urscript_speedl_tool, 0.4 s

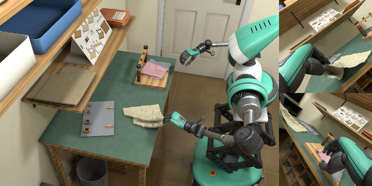R 342 1163 1597, -52 82 -26, -73 -58 -36, 29, tips 15 25 124, 21 69 125, 4 69 125, -12 70 122, -27 71 109. L 167 1170 1052, -61 67 42, 54 74 -39, 0, tips 14 -38 125, 20 -51 126, 4 -47 126, -13 -47 122, -28 -49 109. Base. Camera 1286, 0 67 74, 100 0 0

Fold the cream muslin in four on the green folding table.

speedl(in_tool([0.000, 0.000, 0.000, 0.00, 0.00, 0.00]), a=5) # right
rq_move(177) # right
set_thumb([0.000, 0.000, 0.000]) # right
set_index([0.000, 0.000, 0.000]) # right
set_middle([0.000, 0.000, 0.000]) # right
set_ring([0.000, 0.000, 0.000]) # right
set_little([0.000, 0.000, 0.000]) # right
speedl(in_tool([-0.020, 0.048, 0.042, 0.05, -0.08, -0.06]), a=5) # left
rq_move(255) # left
set_thumb([0.000, 0.000, 0.000]) # left
set_index([0.000, 0.000, 0.000]) # left
set_middle([0.000, 0.000, 0.000]) # left
set_ring([0.000, 0.000, 0.000]) # left
set_little([0.000, 0.000, 0.000]) # left
set_base([0.000, 0.000, 0.000])
